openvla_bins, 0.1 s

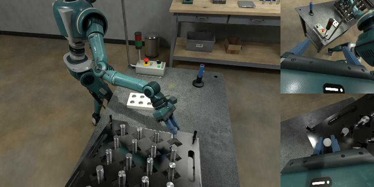R 157 161 773, 51 86 6, -55 39 -74, 24. L -135 -764 1318, 32 94 -13, -89 25 -38, 110. Base. Camera 827, -5 -73 -68

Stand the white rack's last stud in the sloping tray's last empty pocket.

130 135 130 128 128 128 0 128 128 128 128 128 128 255 128 128 128
